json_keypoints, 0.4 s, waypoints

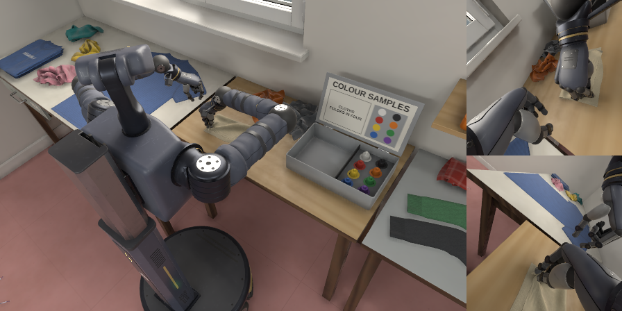R 450 165 33, 0 1 -100, 4 100 1, 0, tips 15 41 126, 26 49 125, 3 50 126, -10 43 56, -22 42 51. L 499 272 102, 1 -1 -100, -76 65 -2, 9, tips 15 -30 124, 15 -64 125, 6 -44 74, -10 -40 66, -21 -39 59. Base. Camera -259 -649 1006, 47 47 -75, 61 -79 -11
{"right": {"points": [449.8, 163.4, 152.7, 449.7, 154.8, 32.6, 450.5, 174.8, 32.8], "thumb": [14.9, 41.0, 125.7], "index": [26.5, 49.4, 125.4], "middle": [2.6, 49.6, 125.8], "ring": [-10.4, 43.3, 56.1], "little": [-21.9, 41.5, 50.8]}, "left": {"points": [497.4, 273.3, 222.3, 487.6, 281.2, 102.1, 509.8, 262.4, 102.6], "thumb": [14.7, -29.8, 124.3], "index": [15.3, -63.5, 125.2], "middle": [6.4, -44.1, 74.4], "ring": [-9.9, -39.7, 65.7], "little": [-21.5, -39.3, 59.4]}, "base": [0.0, 0.0, 0.000]}

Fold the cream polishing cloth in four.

{"right": {"points": [444.1, 162.1, 152.3, 444.0, 153.5, 32.2, 444.8, 173.4, 32.4], "thumb": [16.7, 63.7, 117.3], "index": [21.1, 38.7, 120.8], "middle": [4.8, 39.5, 120.2], "ring": [-10.2, 43.2, 56.0], "little": [-21.2, 40.8, 51.5]}, "left": {"points": [497.4, 273.4, 222.3, 487.6, 281.2, 102.1, 509.7, 262.5, 102.6], "thumb": [14.8, -30.1, 124.3], "index": [15.2, -64.0, 125.2], "middle": [6.3, -44.0, 74.4], "ring": [-9.9, -39.7, 65.8], "little": [-20.8, -39.3, 58.7]}, "base": [0.0, 0.0, -0.001]}
